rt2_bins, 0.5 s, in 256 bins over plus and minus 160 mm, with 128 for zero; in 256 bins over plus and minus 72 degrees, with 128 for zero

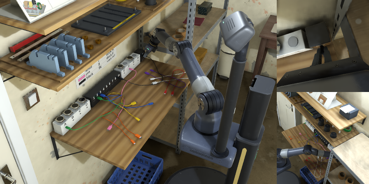R 677 -440 970, 47 -1 -88, -1 -100 0, 11. Base. Camera -216 1256 2085, 39 -69 -60, -88 -48 -1

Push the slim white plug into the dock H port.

0 127 128 130 128 128 128 194 128 128 128
